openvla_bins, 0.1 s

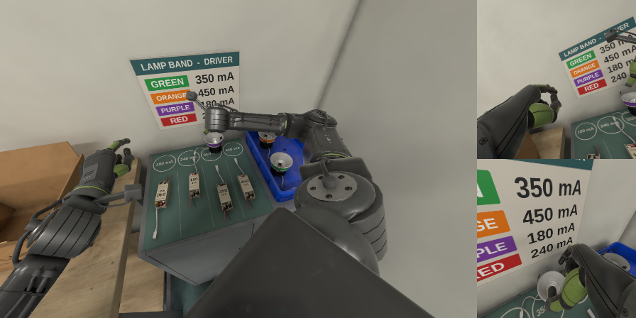R -108 -137 662, -46 28 84, 52 -69 51, 32, tips 16 15 110, 15 79 111, 6 44 75, -10 40 66, -21 39 60. L -301 13 446, -2 0 100, 39 92 1, 0, tips 33 -78 95, 29 -110 121, 5 -40 64, -10 -38 59, -22 -37 54. Base. Head -47 47. Camera 1446, 0 -68 -73

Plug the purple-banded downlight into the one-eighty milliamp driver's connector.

125 129 129 131 123 114 48 128 129 128 129 124 128 128 128 128 128 128 128 128 128 128 133 128 132 121 131 129 0 128 128 128 128 128 128 128 128 128 128 128 128 128 128 128 128 128 128 128 128
